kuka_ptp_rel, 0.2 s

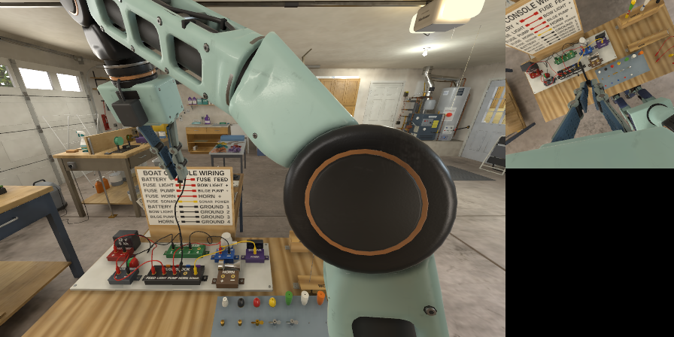R joints -16 17 57 52 -37 110 64, 381 305 544, 35 -6 -94, -15 -99 1, 11. Torso joints 324. Base. Camera 13 136 681, 94 1 -34, 1 -100 0

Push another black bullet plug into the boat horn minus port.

PTP_REL {A1 -7.82, A2 2.63, A3 -0.80, A4 -1.84, A5 -2.33, A6 0.91, A7 3.22}
GRIP(0.0)
